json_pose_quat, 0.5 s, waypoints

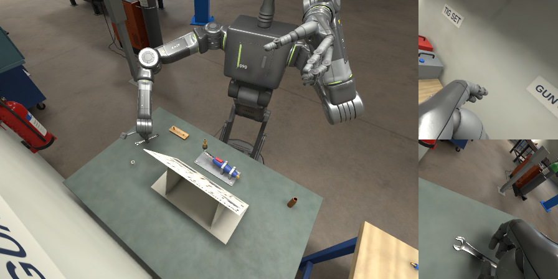R 436 -438 10, -1 4 -100, -58 -81 -2, 11, tips 17 29 106, 17 67 108, 6 43 73, -10 40 65, -21 39 59. L 489 148 659, 76 -57 -31, -61 -79 -4, 96, tips 15 12 123, 21 -106 124, 4 -106 125, -13 -107 122, -28 -104 102. Base. Camera 916 159 878, -57 -25 -79, -42 91 1
{"right": {"position": [0.436, -0.438, 0.010], "rotation": [0.016, -0.952, 0.307, 0.013], "gripper": 0.011, "thumb": [0.017, 0.029, 0.106], "index": [0.017, 0.067, 0.108], "middle": [0.006, 0.043, 0.073], "ring": [-0.010, 0.040, 0.065], "little": [-0.021, 0.039, 0.059]}, "left": {"position": [0.489, 0.148, 0.659], "rotation": [0.171, 0.763, -0.271, 0.561], "gripper": 0.096, "thumb": [0.015, 0.012, 0.123], "index": [0.021, -0.106, 0.124], "middle": [0.004, -0.106, 0.125], "ring": [-0.013, -0.107, 0.122], "little": [-0.028, -0.104, 0.102]}, "base": [0.000, 0.000, 0.000]}

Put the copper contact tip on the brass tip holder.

{"right": {"position": [0.418, -0.422, 0.047], "rotation": [0.008, -0.996, 0.083, 0.013], "gripper": 0.008, "thumb": [0.018, 0.030, 0.106], "index": [0.018, 0.063, 0.108], "middle": [0.006, 0.043, 0.074], "ring": [-0.010, 0.040, 0.066], "little": [-0.021, 0.039, 0.060]}, "left": {"rotation": [0.170, 0.763, -0.270, 0.561]}}
